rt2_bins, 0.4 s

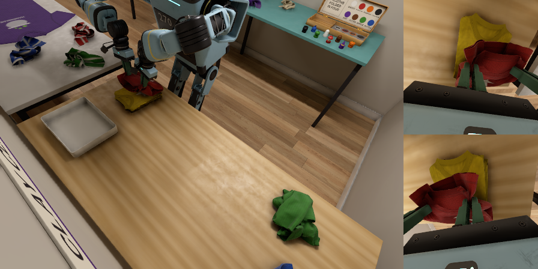R 352 -62 138, 8 21 -98, 3 -98 -20, 8. L 346 63 139, 8 -21 -97, -1 -98 21, 7. Base. Camera 825 816 844, -51 -37 -78, -68 72 10

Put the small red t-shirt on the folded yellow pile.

0 147 128 106 128 134 128 237 147 128 107 128 135 128 238 128 128 128
